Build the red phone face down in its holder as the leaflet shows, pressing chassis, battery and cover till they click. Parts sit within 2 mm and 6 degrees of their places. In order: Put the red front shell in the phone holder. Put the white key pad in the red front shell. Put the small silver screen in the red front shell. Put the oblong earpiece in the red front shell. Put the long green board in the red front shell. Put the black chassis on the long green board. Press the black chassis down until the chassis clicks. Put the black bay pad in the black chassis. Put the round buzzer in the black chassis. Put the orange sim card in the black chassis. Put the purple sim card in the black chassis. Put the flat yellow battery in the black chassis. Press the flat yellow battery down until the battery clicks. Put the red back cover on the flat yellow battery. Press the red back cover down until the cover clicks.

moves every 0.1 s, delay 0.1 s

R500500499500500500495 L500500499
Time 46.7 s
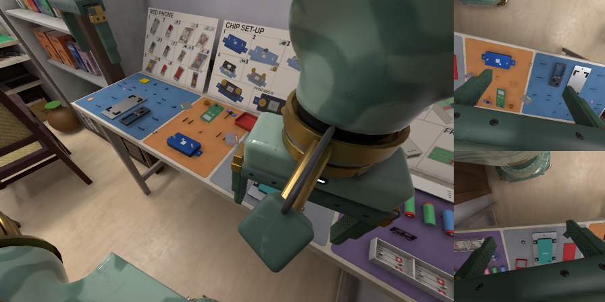C548 R520559275500600500409500541110e591506264 L430540359500600501417500556110e392513303 E524548

R505503505500501500500 L505506495
R514509513500502500491 L512517488
R522514522500504500500 L520529481
R528518529500505500492 L525536475
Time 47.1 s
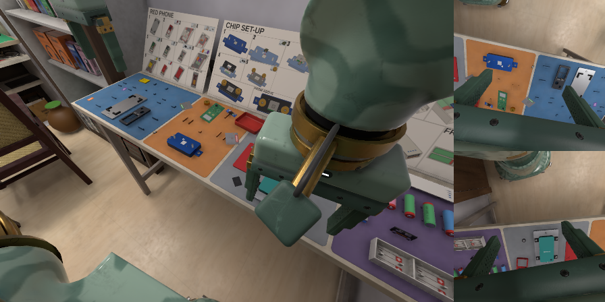C548 R524562278500600500410500543096e593508263 L434545356500600501417500556110e391515303 E524548

R532520532500505500500 L527539473
R533521533500505500492 L528540472
R532521533501506500500 L528541473
R532521533501506500491 L527541473
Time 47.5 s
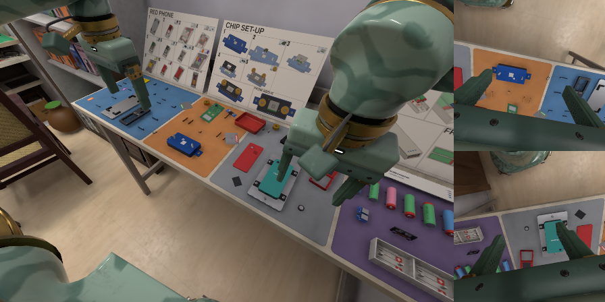C548 R537570292499600499413500550080e601513260 L445562345500600501417499556110e388522303 E524548

R532521533501506500500 L526541474
R532521533501505499497 L525540475
R532521533501505499500 L521534479
R532521533501506500500 L515525485
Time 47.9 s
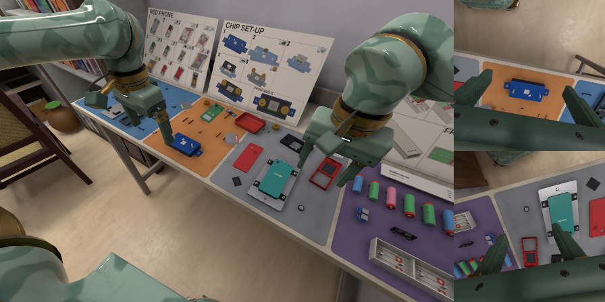C548 R551580306500600500418500557068e605519259 L456580334499600501417499556110e389525305 E524548

R533521534500506500500 L509514491499500499500
R533521534500505500500 L504505496
R531522532501505500500
R528523529501505500500
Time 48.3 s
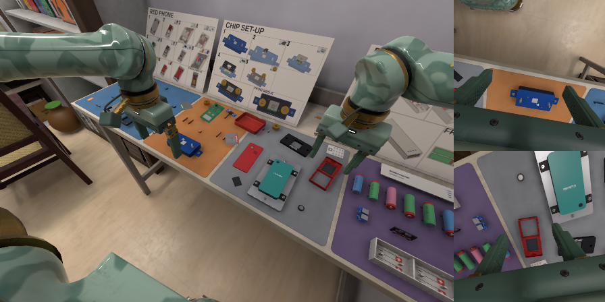C548 R565589320500600499423500563068e606524260 L459585331500600500417500556110e391526307 E524548

R520522522501504499500
R511521513
R503515505
R501506501
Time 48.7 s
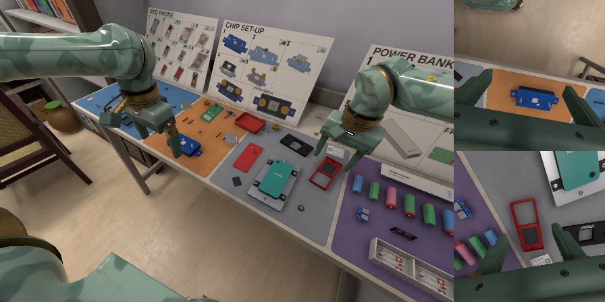C548 R573599327500600499426501567068e604531263 L459585331500600500417500556110e391526307 E524548

hold
hold
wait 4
R499499499
hold
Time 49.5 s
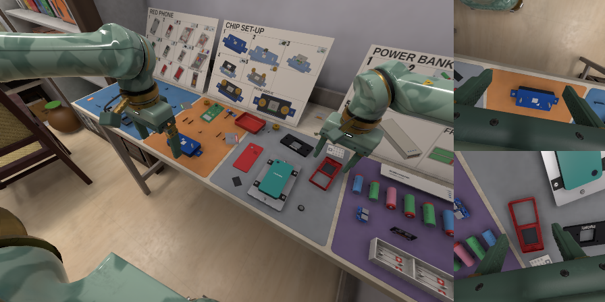C548 R573599328500600500425500567068e604532264 L459585331500600500417500556110e391526307 E524548

hold
R501501500500501500495
R505511501
R508521503500501500497
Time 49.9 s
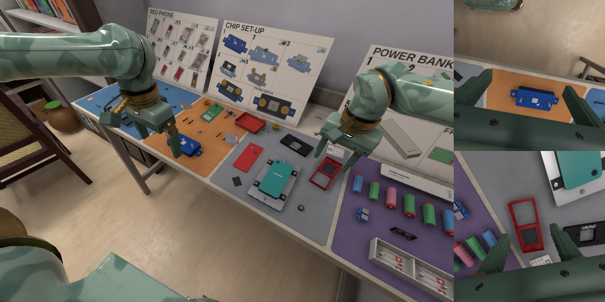C548 R573600328500600500426500567063e604532264 L459585331500600500417500556110e391526307 E524548

R509524503500502500500
R507523503500502500500
R504518502
R501514500
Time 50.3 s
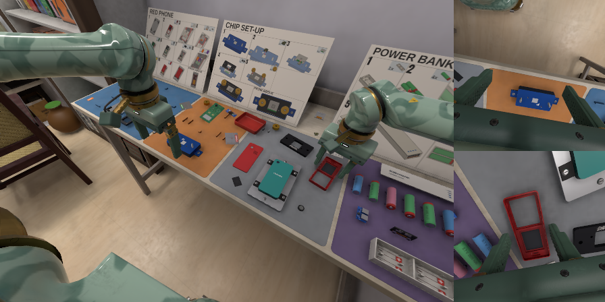C548 R576610329500600499427501569060e603537264 L459585331500600500417500556110e391526307 E524548

R500507499
hold
R500499500
hold
R500500500500500500489
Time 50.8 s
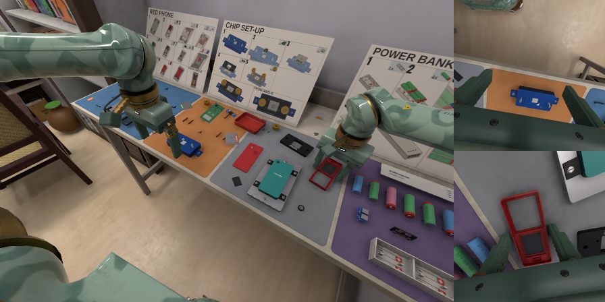C548 R576613329501600500427501569060e603540265 L459585331500600500417500556110e391526307 E524548

hold
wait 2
R500498499500500500497
R500492499
R500485499
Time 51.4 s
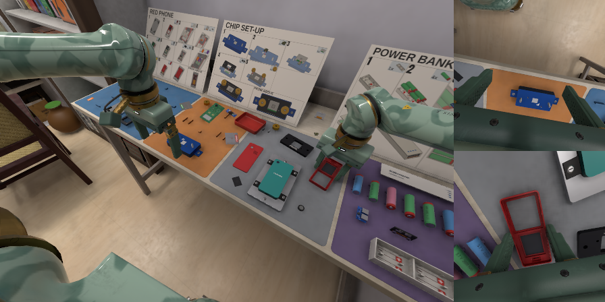C548 R576613329501600499427501569052e603540265 L459585331500600500417500556110e391526307 E524548

R499484499
R499487499
R500493500
R500497500
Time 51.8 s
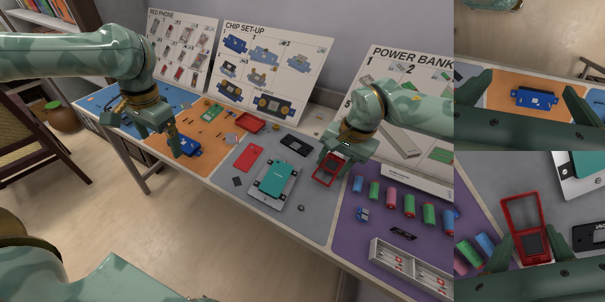C548 R576607329501600500427501569051e604536264 L459585331500600500417500556110e391526307 E524548

R500499499
hold
R500498499 L498499498
R497487499 L487500495
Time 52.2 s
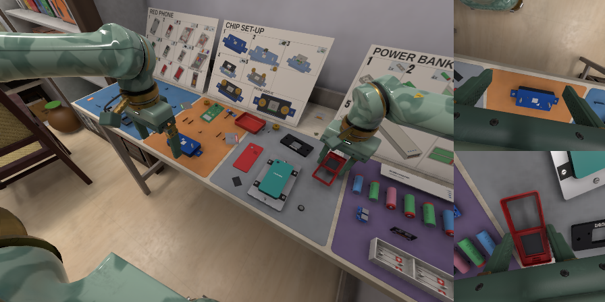C548 R576606329500600499427501569051e604536264 L459585331500600500417500556110e391526307 E524548

R491476498 L474500490
R475474494500497500500e496489502 L462500486
R461482490500494500500 L456500484
R453490489500494500500 L455501483
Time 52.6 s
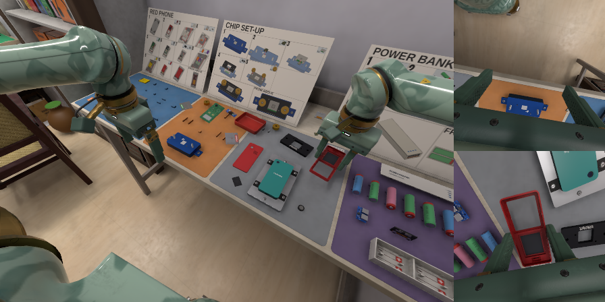C548 R569598327500600500425500567051e603532264 L447585327501600500417501556110e383532299 E524548

R451495489500494500500 L459501485
R450497489500494500500 L468501488
R451497489500494500500 L478500492
R450497488500494500500 L489500496
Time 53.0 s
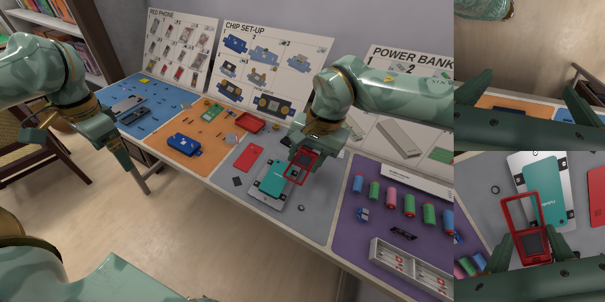C548 R548596323501600500420501560051e597530269 L432585322501600500417501556110e373546283 E524548

R450497488500494501500
R450498489500493501500
R450498489500493501500 L500500499
R450499489500494500500
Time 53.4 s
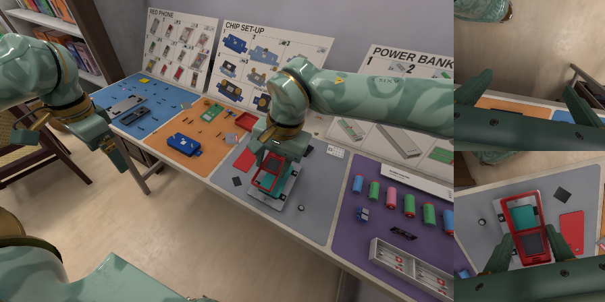C548 R527595319500600500414500552051e585529274 L430586321500600500417500556110e372548280 E524548

R451500488500494500500
R453500489500494501500
R457500490500495501500
R467501492500496501500
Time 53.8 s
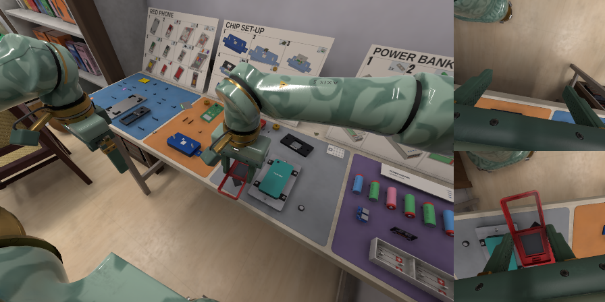C548 R506595314500600500410500544051e571529279 L430586321500600500417500556110e372548280 E524548

R478500495e483506503
R489500498500499500500 Le501503501
R497500499500499500500
hold
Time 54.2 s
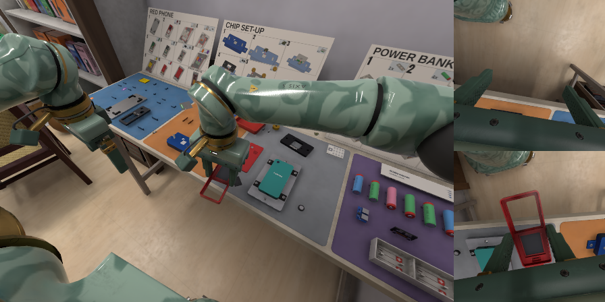C548 R498595312500600500409500541051e562531280 L430585321500600500417500556110e372548280 E524548

hold
hold
hold
B500501500
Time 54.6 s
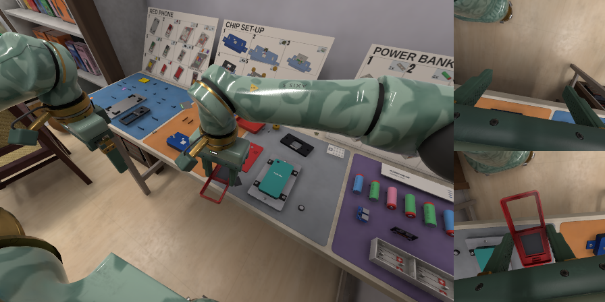C548 R498595312500600500409500541051e562531280 L430585321500600500417500556110e372548280 E524548

B501505499
B502510498
R499500500 B503515498
B505520497
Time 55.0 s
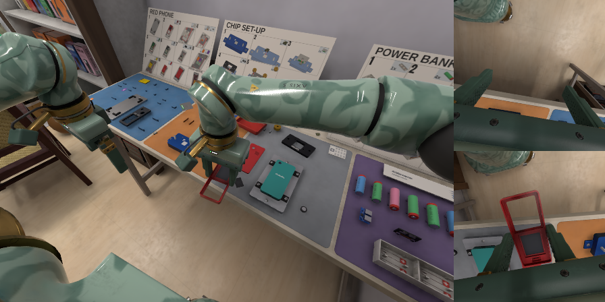C548 R498595312500600500409500541051e563531280 L430585321500600500417500556110e373548280 E524548

B506525496
B507530496
B507535495
B508539494
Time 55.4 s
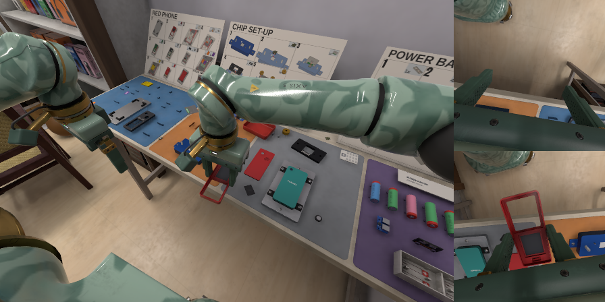C548 R498595312500600500409500541051e564531279 L430585321500600500417500556110e374548279 E524548

B510543494
B511547493
B511550493
B512553492
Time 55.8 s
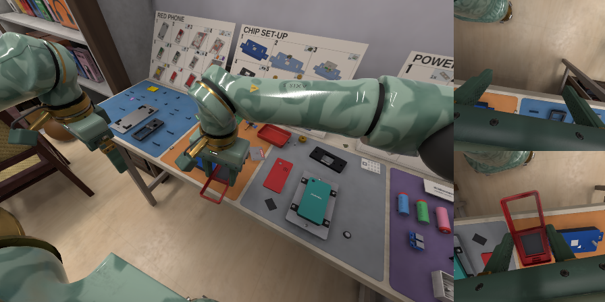C548 R498595312500600500409500541051e564531279 L430585321500600500417500556110e374548278 E524548

B513556492
B513558491
B513560491
B514562491
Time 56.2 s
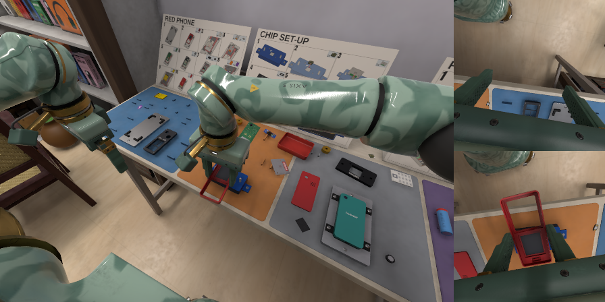C548 R498595312500600500409500541051e565531278 L430585321500600500417500556110e375548277 E524548

B514563491
B514563491
B514563491
B515563491
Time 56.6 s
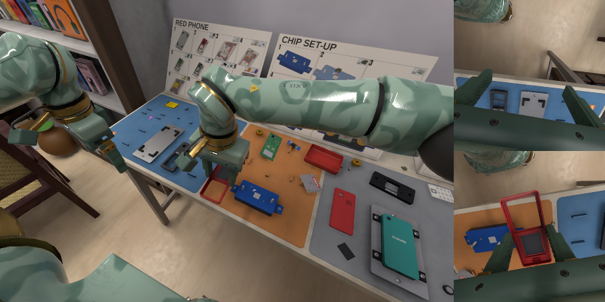C548 R498595312500600500409500541051e565531278 L430585321500600500417500556110e375548277 E524548

B514562491
B514561491
B513559491
B513556491
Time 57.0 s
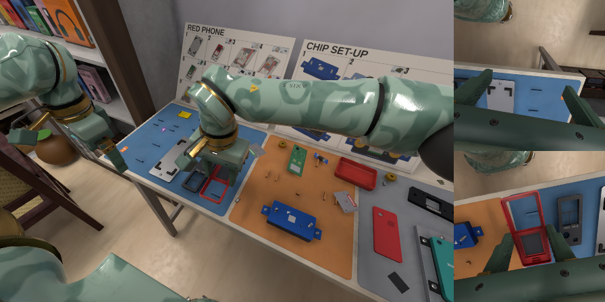C548 R498595312500600500409500541051e565531278 L430585321500600500417500556110e375548278 E524548

B512554492
B511551493
B511547493
B510544493
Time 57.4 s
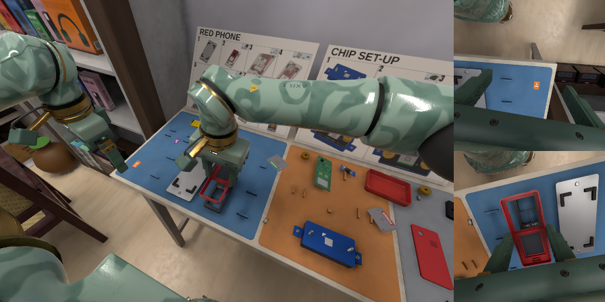C548 R498595312500600500409500541051e565531279 L430585321500600500417501556110e375548278 E524548

B509540494
B508536495
B507532496
B506526496
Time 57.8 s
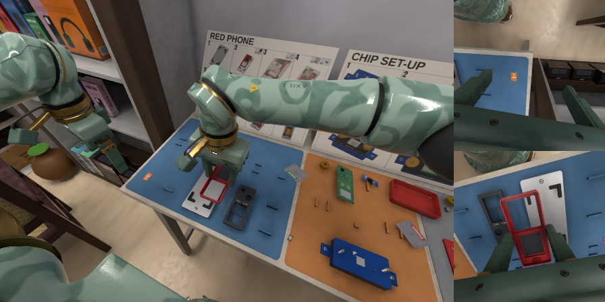C548 R498595312500600500409500541051e564531279 L430585321500600500417501556110e374548279 E524548

B505521497
B503516498
B502511498
B501506499
